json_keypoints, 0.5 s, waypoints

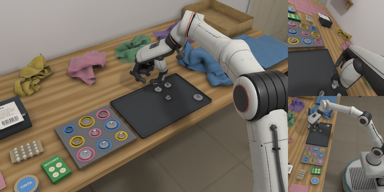R 696 -279 852, 1 1 -100, 88 47 1, 2, tips 25 49 155, 25 84 157, 9 61 105, -14 57 94, -30 56 85. Camera 138 383 1529, 50 -57 -65, -74 -67 2
{"arm": {"points": [694.8, -280.1, 971.6, 686.3, -284.2, 851.5, 705.7, -273.7, 851.8], "thumb": [24.6, 49.3, 154.9], "index": [25.3, 84.0, 156.6], "middle": [9.0, 61.2, 105.3], "ring": [-14.0, 57.0, 94.0], "little": [-30.2, 55.9, 84.6]}}

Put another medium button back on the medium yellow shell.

{"arm": {"points": [692.9, -341.7, 957.7, 684.8, -348.7, 837.7, 701.2, -333.3, 837.8], "thumb": [24.9, 48.9, 155.6], "index": [25.2, 83.4, 156.4], "middle": [8.9, 61.3, 105.3], "ring": [-14.0, 56.9, 94.0], "little": [-30.2, 56.0, 84.4]}}
